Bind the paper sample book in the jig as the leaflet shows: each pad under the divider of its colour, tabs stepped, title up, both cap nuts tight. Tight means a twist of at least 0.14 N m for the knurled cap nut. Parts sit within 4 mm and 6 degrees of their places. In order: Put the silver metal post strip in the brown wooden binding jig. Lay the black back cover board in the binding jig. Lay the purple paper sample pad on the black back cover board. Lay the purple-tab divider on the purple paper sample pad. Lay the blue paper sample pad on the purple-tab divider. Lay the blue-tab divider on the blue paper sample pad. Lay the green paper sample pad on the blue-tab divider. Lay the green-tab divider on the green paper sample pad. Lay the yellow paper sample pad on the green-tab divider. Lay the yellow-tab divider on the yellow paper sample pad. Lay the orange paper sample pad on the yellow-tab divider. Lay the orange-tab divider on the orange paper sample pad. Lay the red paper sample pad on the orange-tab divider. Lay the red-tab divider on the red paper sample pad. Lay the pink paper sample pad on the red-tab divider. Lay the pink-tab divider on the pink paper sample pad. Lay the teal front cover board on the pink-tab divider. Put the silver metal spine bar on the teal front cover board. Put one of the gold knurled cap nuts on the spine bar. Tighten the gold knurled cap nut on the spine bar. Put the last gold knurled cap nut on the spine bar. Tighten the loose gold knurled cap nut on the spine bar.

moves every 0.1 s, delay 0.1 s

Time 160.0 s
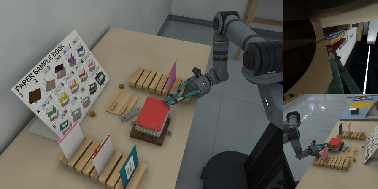C546 R526685418416508447548554431010e587623472

R500497500
R500499499
R500500499
R501501498
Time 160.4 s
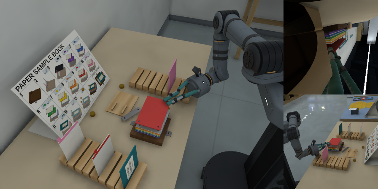C546 R526684418416508447548554431010e587622472

hold
R502500500
R502500501
R502500502
